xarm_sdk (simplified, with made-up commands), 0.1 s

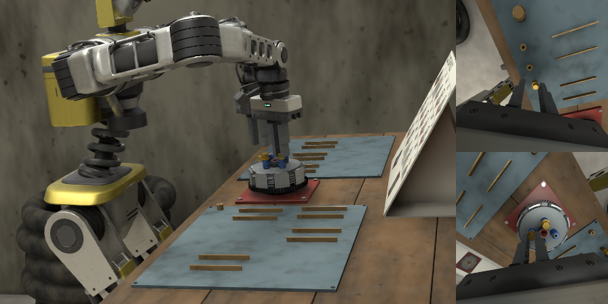R 399 -14 98, 2 3 -100, -87 49 0, 12. L 279 250 62, 0 0 -100, 87 -49 0, 28. Base. Camera 801 -1585 471, -31 93 -22, 95 29 -10
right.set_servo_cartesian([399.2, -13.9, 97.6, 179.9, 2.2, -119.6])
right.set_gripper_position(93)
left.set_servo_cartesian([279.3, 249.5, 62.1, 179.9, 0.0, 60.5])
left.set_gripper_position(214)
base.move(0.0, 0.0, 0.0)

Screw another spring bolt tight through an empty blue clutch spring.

right.set_servo_cartesian([397.7, -16.4, 96.6, 179.6, 1.6, -147.7])
right.set_gripper_position(64)
left.set_servo_cartesian([279.1, 249.2, 62.1, 180.0, 0.0, 60.5])
